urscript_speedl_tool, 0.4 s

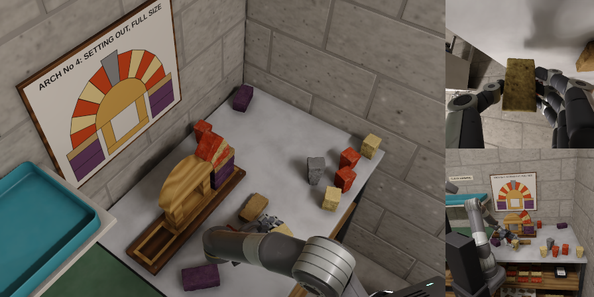R 174 1281 685, 68 62 39, -50 0 87, 46, tips 0 -36 175, 30 34 178, 0 34 178, -30 34 177. Base. Camera 1376, 0 77 64, 100 1 0

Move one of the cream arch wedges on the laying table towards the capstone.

speedl(in_tool([0.049, 0.001, 0.003, -0.09, -0.01, -0.06]), a=5)
rq_move(203)
set_thumb([0.000, 0.000, 0.000])
set_index([0.000, 0.000, 0.000])
set_middle([0.000, 0.000, 0.000])
set_ring([0.000, 0.000, 0.000])
set_base([0.000, 0.000, 0.000])
